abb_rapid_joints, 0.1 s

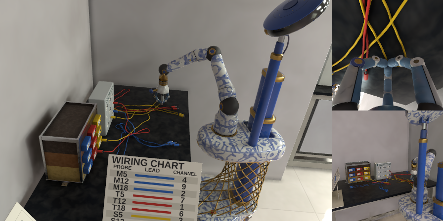R joints 82 43 56 101 137 -59 -95, 406 -323 19, 0 -3 -100, -8 -100 3, 1, tips 0 -8 133, 8 4 133, -7 5 132. Torso joints 468. Base. Camera 710 1411 990, -17 -85 -50, -99 15 7
MoveAbsJ [82.2,42.8,56.1,100.8,137.2,-59.0,-95.1], vmax, fine, tool0;
g_MoveTo 1.0;
Set_thumb [0.0,-8.4,132.6];
Set_index [7.9,3.8,132.9];
Set_middle [-6.6,4.9,132.2];
Set_torso [467.9];
Set_base [0.0,0.0,0.0];

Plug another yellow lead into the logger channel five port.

MoveAbsJ [82.3,42.6,56.3,100.6,137.5,-59.4,-95.3], vmax, fine, tool0;
g_MoveTo 0.0;
Set_thumb [0.0,-1.4,127.6];
Set_index [-2.1,-1.2,124.9];
Set_middle [1.4,-0.2,125.9];
